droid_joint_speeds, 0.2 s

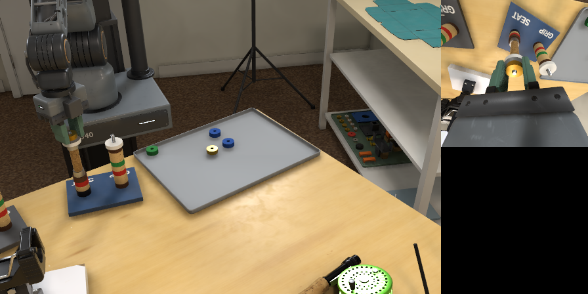R joints 15 7 120 0 53 -46, 412 -92 180, 0 0 -100, -52 85 0, 28. Torso joints 412. Base. Camera 1396 -93 729, -79 28 -55, 36 93 -4

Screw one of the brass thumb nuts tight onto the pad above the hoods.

[0.00, 0.00, 0.00, -0.01, 0.00, 1.95, 0.75, 0.000, 0.000, 0.000, 0.00]
